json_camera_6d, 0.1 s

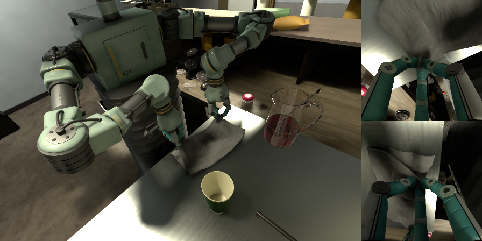R -12 76 712, 28 73 62, -19 -59 78, 4, tips 0 -19 146, 6 0 148, -4 -1 148. L 158 -23 780, 17 77 61, -70 54 -47, 4, tips 0 9 145, 12 -5 145, -8 -5 146. Camera 1519, -15 -72 -68
{"right": {"position": [-0.012, 0.076, 0.712], "rotation": [-0.941, 0.338, 0.029, -0.189, -0.592, 0.783], "gripper": 0.004, "thumb": [0.000, -0.019, 0.146], "index": [0.006, 0.000, 0.148], "middle": [-0.004, -0.001, 0.148]}, "left": {"position": [0.158, -0.023, 0.780], "rotation": [0.692, 0.347, -0.633, -0.700, 0.536, -0.472], "gripper": 0.004, "thumb": [0.000, 0.009, 0.145], "index": [0.012, -0.005, 0.145], "middle": [-0.008, -0.005, 0.146]}}

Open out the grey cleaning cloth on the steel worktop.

{"right": {"position": [-0.004, 0.058, 0.663], "rotation": [-0.948, 0.317, -0.012, -0.213, -0.611, 0.763], "gripper": 0.012, "thumb": [0.000, -0.008, 0.141], "index": [-0.013, -0.007, 0.135], "middle": [0.017, -0.010, 0.134]}, "left": {"position": [0.181, -0.048, 0.735], "rotation": [0.640, 0.411, -0.649, -0.751, 0.515, -0.415], "gripper": 0.028, "thumb": [0.000, -0.015, 0.129], "index": [-0.020, 0.011, 0.119], "middle": [0.024, 0.014, 0.117]}}
